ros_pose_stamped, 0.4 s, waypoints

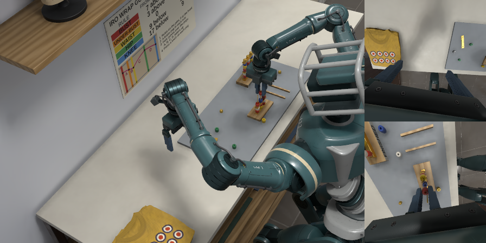R 417 -125 924, 0 0 -100, -99 -15 0, 16. L 390 342 1087, 0 0 -100, 0 -100 0, 110. Base. Camera -439 1055 2289, 52 -46 -72, -73 -68 -10
right_pose: {position: {x: 0.4170, y: -0.1246, z: 0.9238}, orientation: {x: -0.759, y: 0.651, z: -0.002, w: 0.001}}
right_gripper: {position: 0.0158}
left_pose: {position: {x: 0.3898, y: 0.3422, z: 1.0870}, orientation: {x: 1.000, y: 0.001, z: 0.001, w: 0.000}}
left_gripper: {position: 0.1100}
base: {forward: 0.0000, left: 0.0000, turn_left: 0.000}

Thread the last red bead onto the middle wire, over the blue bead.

right_pose: {position: {x: 0.4172, y: -0.1246, z: 0.8986}, orientation: {x: -0.759, y: 0.651, z: -0.002, w: 0.002}}
right_gripper: {position: 0.0000}
left_pose: {position: {x: 0.3900, y: 0.3422, z: 1.0869}, orientation: {x: 1.000, y: 0.001, z: 0.000, w: 0.000}}
base: {forward: 0.0002, left: 0.0004, turn_left: 0.000}
